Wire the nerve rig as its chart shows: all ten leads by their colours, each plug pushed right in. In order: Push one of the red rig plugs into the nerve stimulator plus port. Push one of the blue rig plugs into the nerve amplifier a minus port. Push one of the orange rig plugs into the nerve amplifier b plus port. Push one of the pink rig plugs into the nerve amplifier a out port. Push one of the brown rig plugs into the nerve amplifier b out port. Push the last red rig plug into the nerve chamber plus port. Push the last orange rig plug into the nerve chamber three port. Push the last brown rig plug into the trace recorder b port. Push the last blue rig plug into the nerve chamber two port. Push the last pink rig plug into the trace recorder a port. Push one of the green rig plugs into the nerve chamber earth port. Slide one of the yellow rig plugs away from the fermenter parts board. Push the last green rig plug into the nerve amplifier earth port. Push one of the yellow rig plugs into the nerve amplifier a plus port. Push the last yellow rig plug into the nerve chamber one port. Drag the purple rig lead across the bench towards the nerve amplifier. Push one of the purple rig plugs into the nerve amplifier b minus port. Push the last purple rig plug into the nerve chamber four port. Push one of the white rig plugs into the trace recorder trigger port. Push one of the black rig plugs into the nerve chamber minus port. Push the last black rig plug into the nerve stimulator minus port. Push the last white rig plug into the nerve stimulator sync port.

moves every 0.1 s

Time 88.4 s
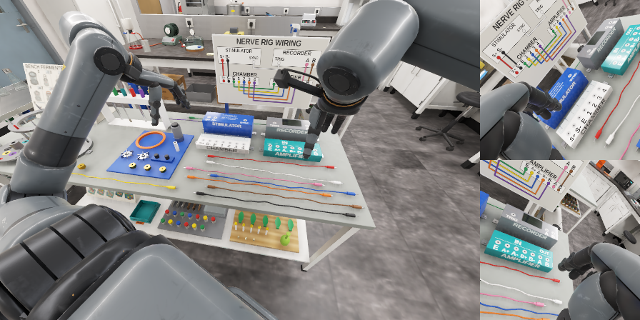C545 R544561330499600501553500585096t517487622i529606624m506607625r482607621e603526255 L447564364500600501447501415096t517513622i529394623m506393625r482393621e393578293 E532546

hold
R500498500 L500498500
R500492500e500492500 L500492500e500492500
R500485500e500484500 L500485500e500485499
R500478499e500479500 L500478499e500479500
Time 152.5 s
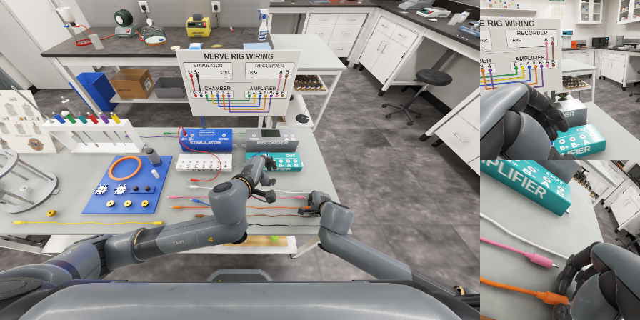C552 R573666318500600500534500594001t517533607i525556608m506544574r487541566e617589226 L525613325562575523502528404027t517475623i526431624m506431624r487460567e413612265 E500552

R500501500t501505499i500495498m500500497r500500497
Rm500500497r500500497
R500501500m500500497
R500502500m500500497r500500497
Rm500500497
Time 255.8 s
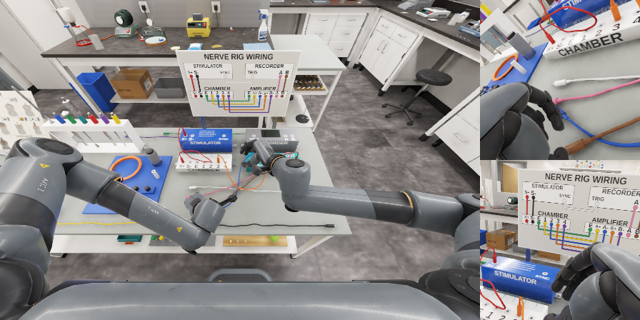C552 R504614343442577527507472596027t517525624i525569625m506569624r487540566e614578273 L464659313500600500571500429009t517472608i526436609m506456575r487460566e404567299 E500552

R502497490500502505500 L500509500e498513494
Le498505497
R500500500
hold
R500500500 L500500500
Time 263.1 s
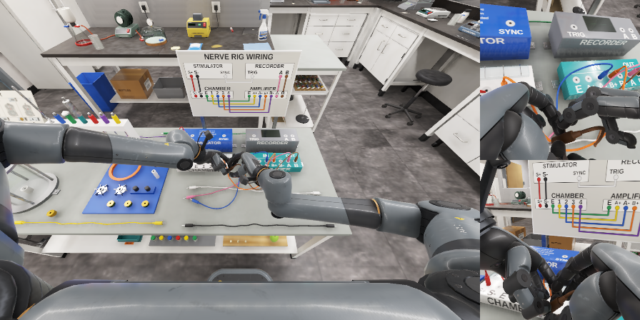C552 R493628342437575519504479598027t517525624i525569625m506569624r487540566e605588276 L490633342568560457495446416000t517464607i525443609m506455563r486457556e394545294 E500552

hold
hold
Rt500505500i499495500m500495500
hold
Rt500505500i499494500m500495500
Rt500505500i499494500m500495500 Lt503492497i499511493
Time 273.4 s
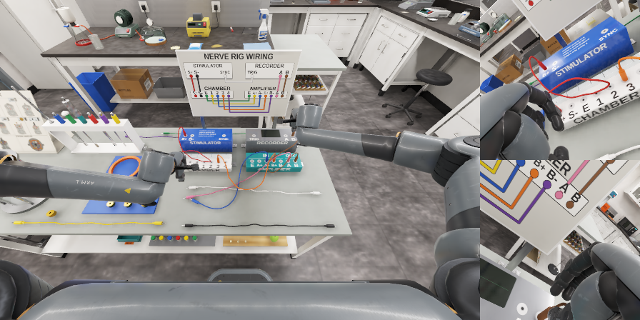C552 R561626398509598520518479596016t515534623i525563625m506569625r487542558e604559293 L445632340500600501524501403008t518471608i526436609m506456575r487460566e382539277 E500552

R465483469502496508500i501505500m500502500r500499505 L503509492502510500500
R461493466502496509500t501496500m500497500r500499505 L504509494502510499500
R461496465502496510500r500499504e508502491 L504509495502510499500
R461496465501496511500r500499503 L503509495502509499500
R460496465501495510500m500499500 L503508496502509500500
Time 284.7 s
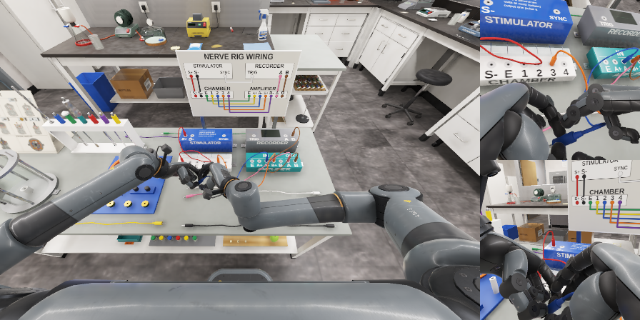C552 R467627328433574511497483598027t516525623i525568624m506569625r487540567e589593288 L462633328569560460498446416000t516466607i525445609m506455563r486457556e379583249 E500552

hold
hold
hold
hold
hold
Rt501504500i500496500m500495500
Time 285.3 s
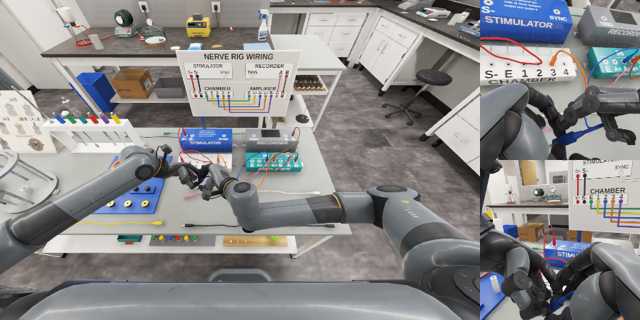C552 R466627328433574511497483598027t516525623i525568624m506569625r487540567e588594288 L462633328569560460498446416000t516466607i525445609m506455563r486457556e379583249 E500552

hold
Ri500495500m500495500
Rt500503500i500495500m500495500
Ri500495500m500495500
Rt500503501i500495500m500494500
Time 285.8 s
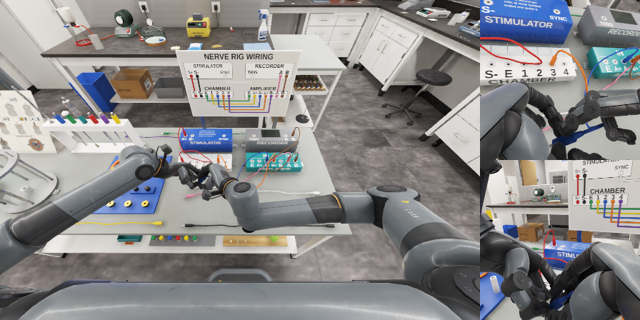C552 R466627328433574511497483598015t517530623i525561625m506561625r487540567e588594288 L462633328569560460498446416000t516466607i525445609m506455563r486457556e379583249 E500552

Rt500503500i500495500m500494499
Rt500504500i500495500m500494500
R499500500t500505500i499495500m500499500
Ri500500499m500501500
Rt500501499i500498499m500498499
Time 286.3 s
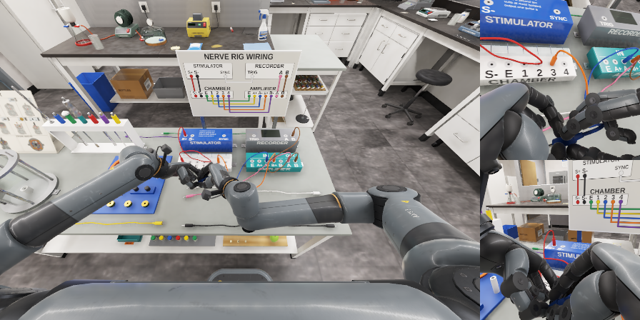C552 R466627328433574511497483598005t517535624i524556625m506557625r487540567e588594288 L462633328569560460498446416000t516466607i525446609m506455563r486457556e379583249 E500552

Rt501511496i499492497m500492497r500500499
Rt502522491i499486495m500486494r500500497
Rt503529487i499484493m500484492
Ri499485494r500500497
Rr500500497
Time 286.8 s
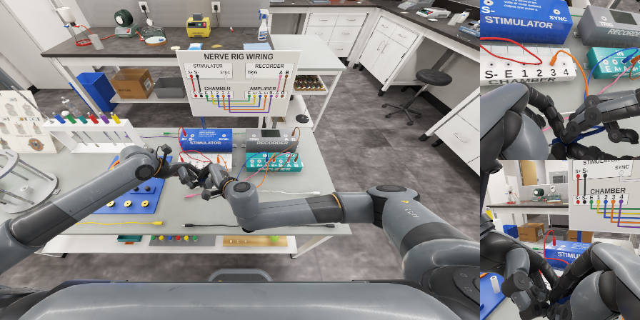C552 R466627328433574511497483598001t517537623i524554624m506554624r487540563e588594288 L462633328569560460498446416000t516466607i525446609m506455563r486457556e379583249 E500552

Rt504527488r500500497
Rr500500497
hold
Ri499485493m500485492r500501497
Lt503493498i499509493
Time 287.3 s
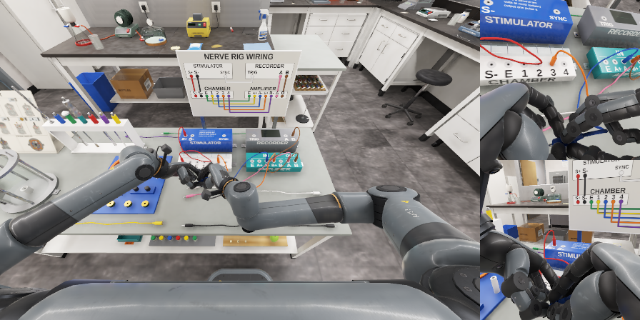C552 R466627328433574511497483598001t517537623i524553624m506554624r487540559e588594288 L462633328569560460498446416000t516466607i525446609m506455563r486457556e379583249 E500552

Lt502497499i500504497
Rt504528488r500501499 Lt500501500i500499500
hold
Lt500502500i500498500
Lt500503500i500498500
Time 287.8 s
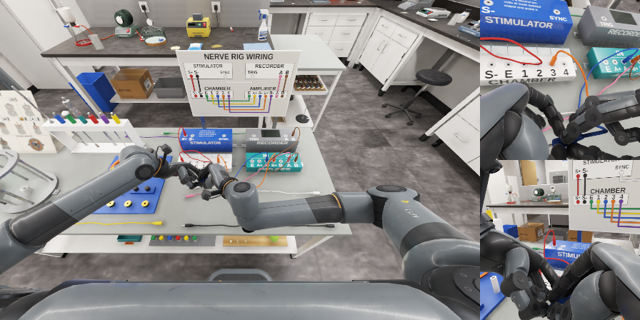C552 R466627328433574511497483598000t517537623i524553624m506554624r487542557e588594288 L462633328569560460498446416002t516468607i525444609m506455563r486457556e379583249 E500552

Lt500504500i500496500
Lt501507500i501493500m500501505r500502504
Lt502507501m500500506r500501505
Lm500500506r500501505
Lt502503501m500500506r500501506
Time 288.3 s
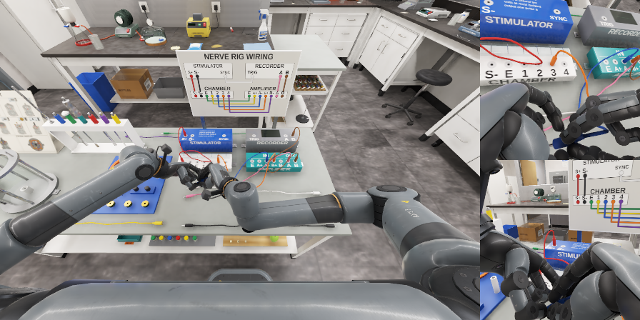C552 R466627328433574511497483598000t517537623i524553624m506554624r487542557e588594288 L462633328569560460498446416012t517475607i525437609m506456569r487459561e379583249 E500552

Lm500500505
L500499500m500500504r500501504
L495495503
L488489507t502500501r500500501
L483486510t501499500
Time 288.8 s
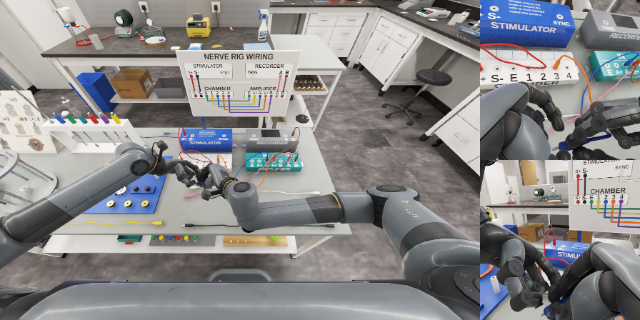C552 R466627328433574511497483598000t517537623i524553624m506554624r487542557e588594288 L459630330569560460498446416013t518476608i525436609m506456575r487460567e379582249 E500552

L482485510t499496500
L487489507
L495495503
hold
hold
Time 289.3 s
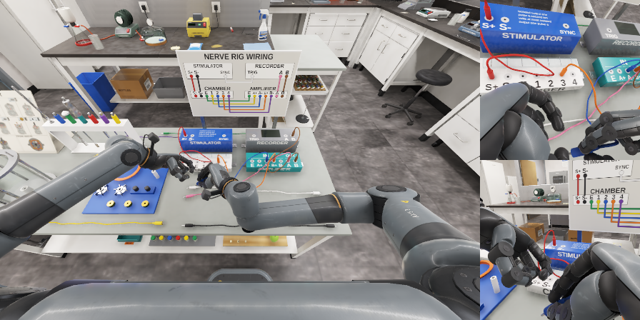C552 R466627328433574511497483598000t517537623i524553624m506554624r487542557e588594288 L454626332569560460498446416009t517472608i525436609m506456575r487460567e378579250 E500552

L495500501502500503500
R500500501 L489500502504499507500
R499500505501499497500 L484501503505498512500
R497500510502498493500 L481501503507498514500
R495501517502496488500e488481523 L478501504508498515500
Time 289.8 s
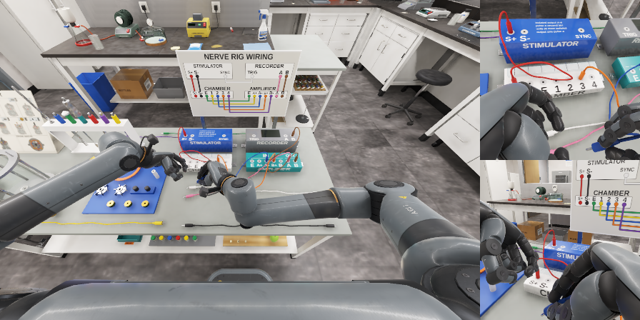C552 R465628331438578511494481598000t517537623i524553624m506554624r487542557e587592290 L446627334558575468509455411009t517472608i525436609m506456575r487460567e376574249 E500552

R494502522503495484500e483475527 L477501503508498516500
R493502525503495483500e480475526 L478502504508498516500
R493502525503495483500e478475524 L478502504508498516500
R494502524504495483500 L479502503507498516500
R494501524504495483500 L479501503508498516500
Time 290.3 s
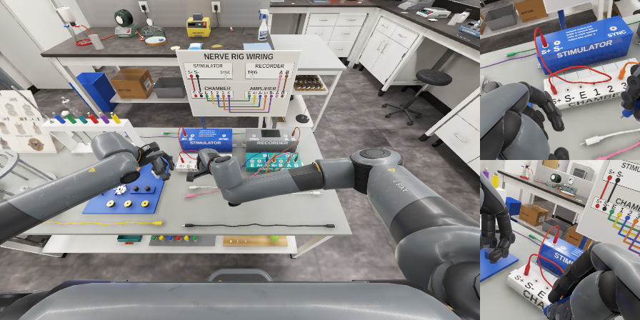C552 R462630344464593511478480595000t517537623i524553624m506554624r487542557e576579304 L433628336534592482524473407009t517472608i525436609m506456575r487460567e374568246 E500552

R493502524504495482500 L479502503508498516500
R493503524504495482500 L479503503508498516500
R493504524504494483500e473480512 L478502504508498516500
R493507525503495484500e470482510 L479502504507498515500
R494518526503496486500e470492505 L484502503506498512500
